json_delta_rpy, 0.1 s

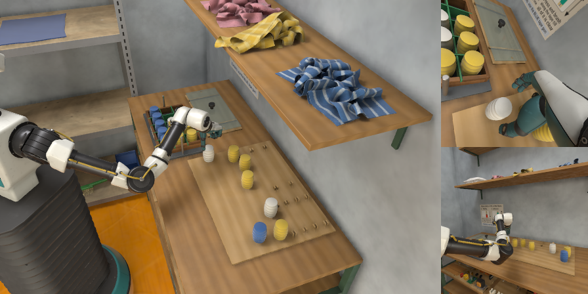R 522 -546 113, 0 0 -100, 100 -2 0, 76, tips 15 1 124, 24 93 126, 6 92 125, -10 40 66, -22 39 59. Base. Camera -552 -1086 1116, 69 31 -65, 41 -91 0

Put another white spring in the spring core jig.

{"arm": {"position": {"x": 0.7, "y": -0.1, "z": -11.2}, "grip": 0.74, "thumb": {"thumb_x": 0.3, "thumb_y": 5.6, "thumb_z": 0.0}, "index": {"index_x": 0.1, "index_y": -3.7, "index_z": 0.2}, "middle": {"middle_x": 0.0, "middle_y": -5.8, "middle_z": 1.0}}}
